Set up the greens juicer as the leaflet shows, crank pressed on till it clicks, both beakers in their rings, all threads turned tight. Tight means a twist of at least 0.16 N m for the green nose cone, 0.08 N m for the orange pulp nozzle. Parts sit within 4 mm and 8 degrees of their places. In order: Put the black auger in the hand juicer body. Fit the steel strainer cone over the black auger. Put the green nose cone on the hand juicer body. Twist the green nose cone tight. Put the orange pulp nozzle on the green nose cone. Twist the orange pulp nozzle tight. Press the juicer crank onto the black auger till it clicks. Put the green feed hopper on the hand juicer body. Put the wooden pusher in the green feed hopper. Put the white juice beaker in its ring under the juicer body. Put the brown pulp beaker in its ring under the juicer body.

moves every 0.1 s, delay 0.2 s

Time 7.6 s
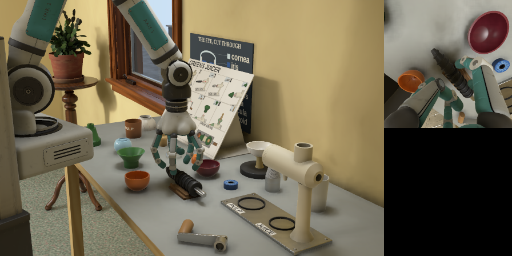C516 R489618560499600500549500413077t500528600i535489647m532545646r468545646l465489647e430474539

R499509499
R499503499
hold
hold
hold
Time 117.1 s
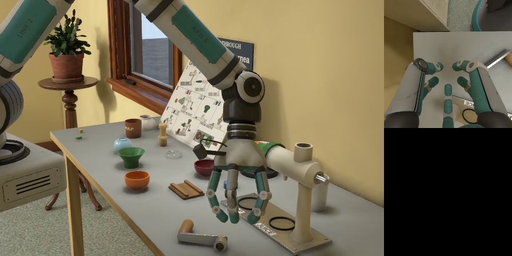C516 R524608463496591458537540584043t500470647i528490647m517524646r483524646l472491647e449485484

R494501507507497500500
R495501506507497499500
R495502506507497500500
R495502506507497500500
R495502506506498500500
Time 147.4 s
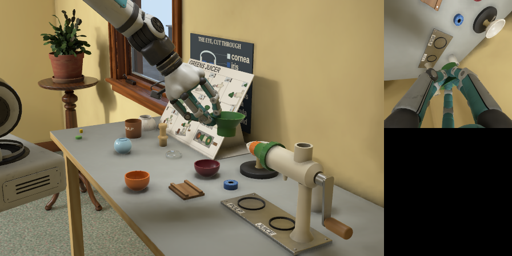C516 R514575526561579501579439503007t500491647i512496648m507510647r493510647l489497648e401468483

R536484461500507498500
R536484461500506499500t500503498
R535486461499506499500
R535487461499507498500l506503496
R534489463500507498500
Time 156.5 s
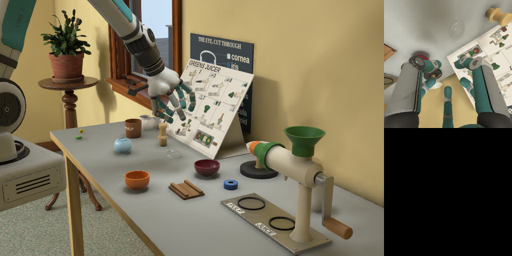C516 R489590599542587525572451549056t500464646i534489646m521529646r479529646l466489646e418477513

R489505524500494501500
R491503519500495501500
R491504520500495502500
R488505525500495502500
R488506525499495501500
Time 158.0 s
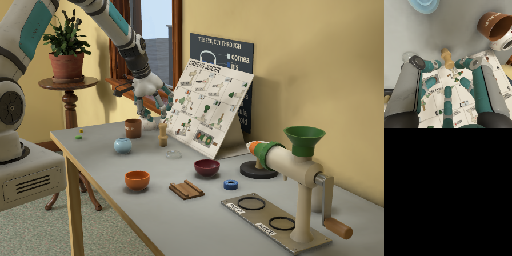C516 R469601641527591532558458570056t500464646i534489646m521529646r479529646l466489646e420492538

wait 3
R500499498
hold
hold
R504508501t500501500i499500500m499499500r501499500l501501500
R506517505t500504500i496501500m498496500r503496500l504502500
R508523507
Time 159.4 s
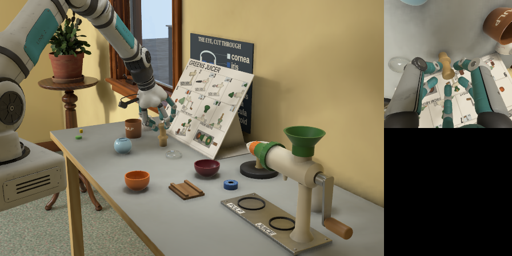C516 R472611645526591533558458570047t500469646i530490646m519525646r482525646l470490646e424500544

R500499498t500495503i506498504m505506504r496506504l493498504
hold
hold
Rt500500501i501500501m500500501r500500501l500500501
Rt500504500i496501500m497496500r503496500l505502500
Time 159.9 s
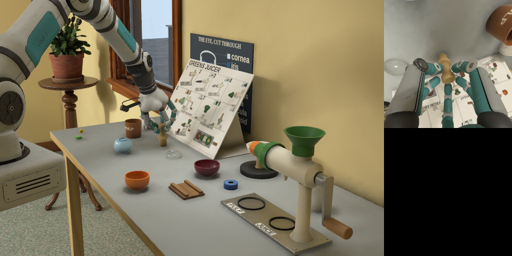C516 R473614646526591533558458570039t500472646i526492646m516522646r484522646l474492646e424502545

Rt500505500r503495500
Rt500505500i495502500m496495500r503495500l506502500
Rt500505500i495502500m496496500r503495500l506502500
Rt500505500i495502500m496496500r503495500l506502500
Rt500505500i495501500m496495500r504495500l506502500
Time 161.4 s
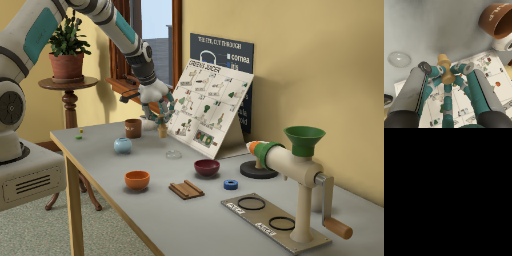C516 R473606646526591533558458570024t500479646i520493646m512516646r489515646l482494647e423499543

hold
hold
R507494487
R514490474
R519486463
R522484456
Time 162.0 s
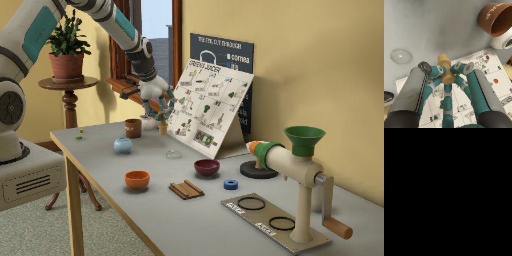C516 R474604644526591533558458570024t500479646i520493646m512516646r489515646l482494647e423497541

R524482453499500501500
R525480454i484505492r508489493
R524480454
R524479454
R524479454
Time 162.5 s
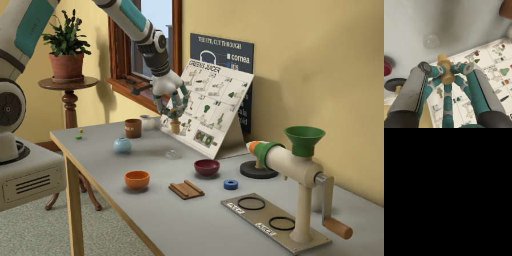C516 R487595622526591533558458570024t500479646i520493646m512516646r489515646l481494647e425486526

R524479454
R523478454499500501500
R523477454
R524477454
R524478454
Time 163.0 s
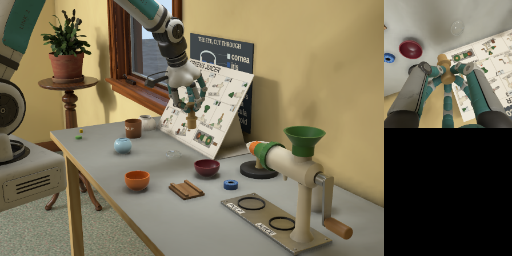C516 R499585600525591533558459570024t500479646i520493646m512516646r489515646l481494647e425478511

R523478454
R523477455
R523477455500500501500
R523478455
R524479454499500500500
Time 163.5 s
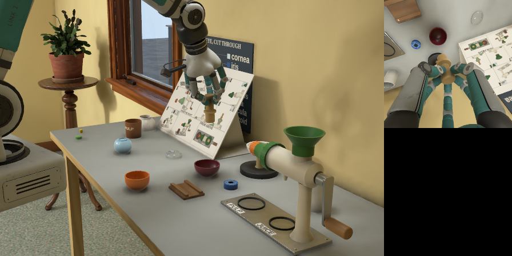C516 R513572574525591532558459570024t500479646i520493646m512516646r489515646l481494647e422474499

R523478454
R523478454
R523479454
R523480454
R523481453499501501500
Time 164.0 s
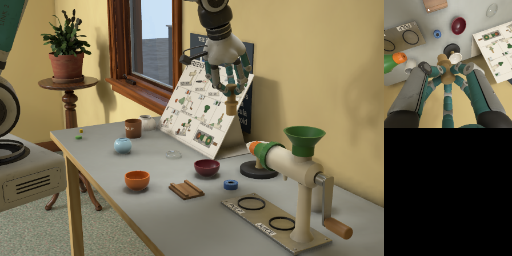C516 R527561550524592532558460571024t500479646i520493646m512516646r489515646l481494647e422472491

R523482453
R523483453
R522484453
R522486452500501500500
R523489451m492487493r508489494
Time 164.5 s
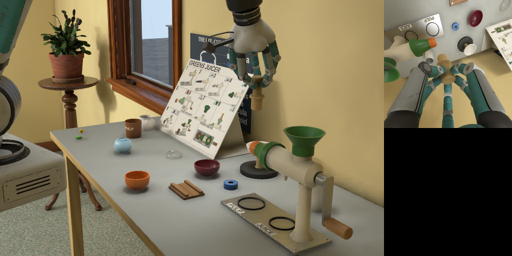C516 R540551525523592531559461571024t500479646i520493646m512516646r489515646l481494647e427474487

R523492451499501500500
R522496452
R520501454499501500500
R516510464
R510518476
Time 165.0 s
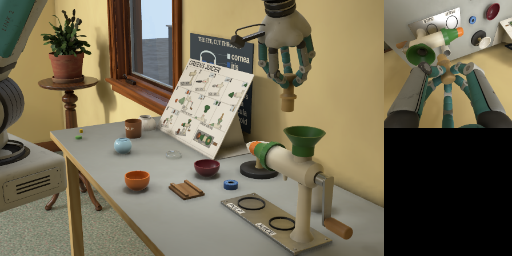C516 R553546499523592531560462570024t500479646i520493646m512516647r489515646l481494647e437478481

R504522489
R500521497499501499500
R498512500
hold
R498499500
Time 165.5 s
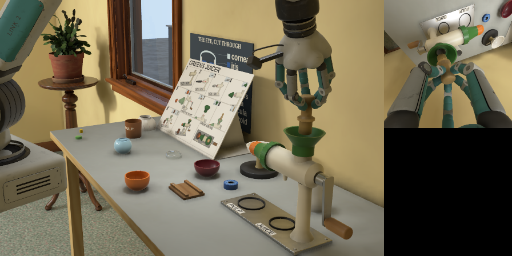C516 R559556487523593530561462570024t500479646i520493646m512516647r489515646l481494647e444481477

hold
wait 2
R498498500
R497498501
hold
hold
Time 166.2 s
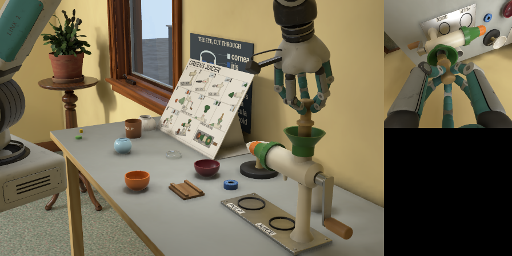C516 R559556488524593529561462570024t500479646i520493646m512516647r489515646l481494647e444481477

hold
R500506499502500500500
R500513499
R500516499502500501500
R499516501
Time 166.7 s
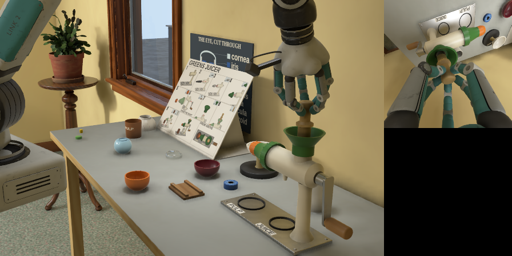C516 R559557488524592530561462570024t500479646i520493646m512516647r489515646l481494647e444481477

R499517500500500500500
R498515500
R498508500i483505491m491487492l515504492
R498502500
hold
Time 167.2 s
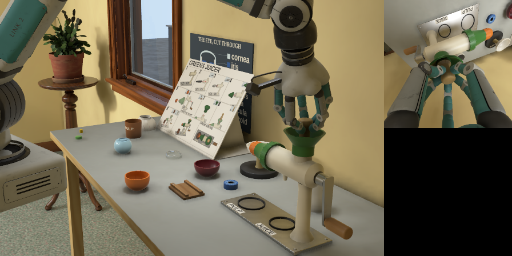C516 R559567488523592532561461569024t500479646i520493646m512516647r489515646l481494647e446483477

hold
R499499500
Rt500505497i491503496m495493496r504495497l508502496
Rt500499500i499500500m500499500r500499500l501500500
Ri501500500m500501500r500501500l499500500
Rm500501500r500501500
Rt500500499i501500499m500501499r500501499l499500499
Rt500499500m501501500r499501500
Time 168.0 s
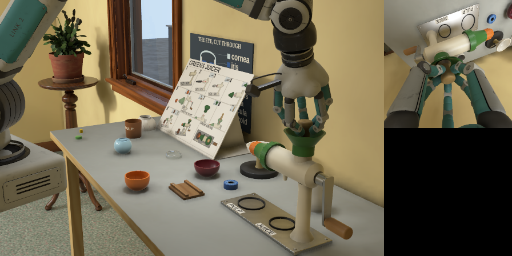C516 R559568488523592532561461569027t500478646i522493647m513517647r488516647l480493647e446483477

Rt500495500i504498500m503504500r497504500l495498500
Rt500492501i506498500m505506500r495507500l493498500
Rt500494500m504505499
Rt500498500i502500500m502503500r497504500
hold
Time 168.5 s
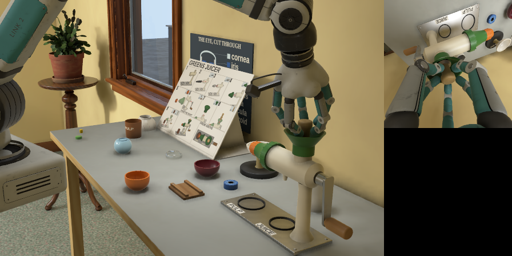C516 R559568488523592532561461569035t500473646i525491646m515520647r486520647l476492647e447483477

hold
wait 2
R495486495
R492472491
R491467492498498499500
R492472497497497499500
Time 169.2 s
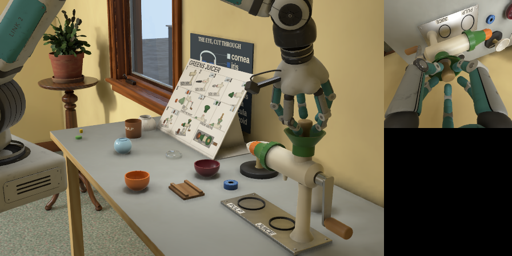C516 R558564487523592532561461569042t500471646i527491646m517523647r483524647l472491647e446483477

R495479502495496499500
R498486506494495499500
R500490513491492498500
R502492518488490498500
R504494523487489497500
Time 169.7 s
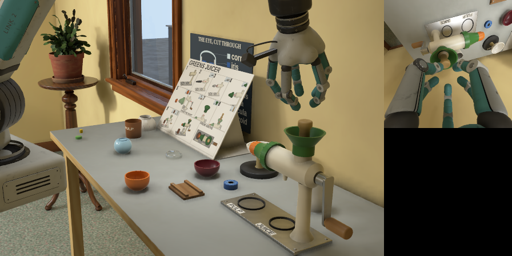C516 R556553487523594525555466576042t500471646i527491646m517523647r483524647l472491647e441480478

R506499525486489497500
R507504527485489497500
R507507527484489497500
R507510527484488497500
R508512527485489497500
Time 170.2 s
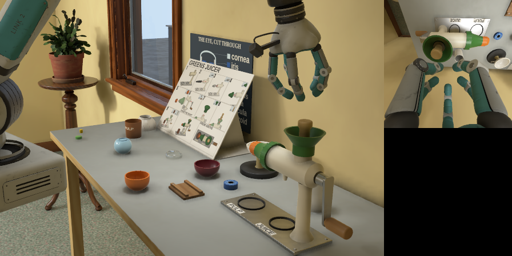C516 R559552499525597505536486592042t500471646i527491646m517523647r483524647l472491647e442480485

R508514526485489497500
R507517525484489497500
R507519525484490497500
R507520525484490497500
R506521523484489498500
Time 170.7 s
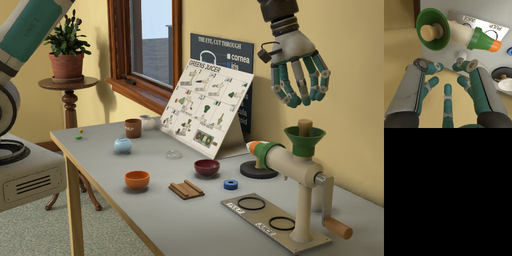C516 R564561513531593482515513598042t500471646i527491646m517523647r483524647l472491647e447484495

R505522521484489498500
R505523520484490497500
R504524519484490497500
R503525517484490497500
R502526516484490498500
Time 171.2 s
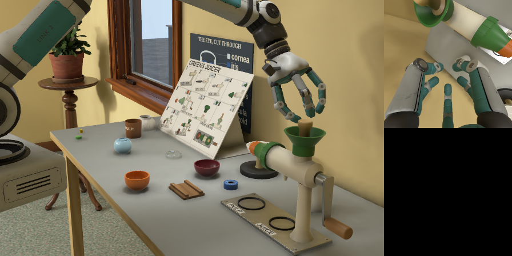C516 R567573525541583463498542591042t500471646i527491646m517523647r483524647l472491647e452492506

R501526514484490498500
R501526512484490498500
R499527510484489498500
R498528509484490498500
R497528507484490498500
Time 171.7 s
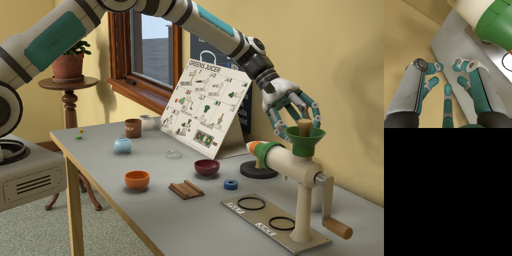C516 R569587533553567448484567572042t500471646i527491646m517523647r483524647l472491647e456500516

R496529505484490498500
R494528502484490498500
R493529500483490499500
R492528498484490499500
R492526497486491499500
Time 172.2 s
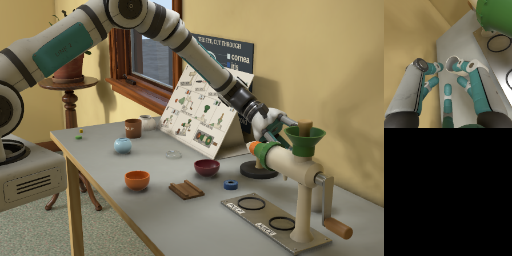C516 R567602536565548442476586545042t500471646i527491646m517523647r483524647l472491647e459510524

R493519497489493499500
R495513497492495499500
R497506498
R498502498499499500500
R499499499
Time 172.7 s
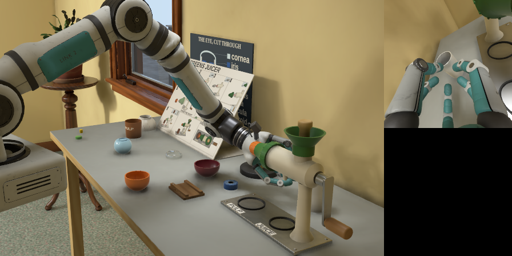C516 R565613535574534442473594522042t500471646i527491646m517523647r483524647l472491647e461517528

hold
hold
R500499499
R501499498
R501500497
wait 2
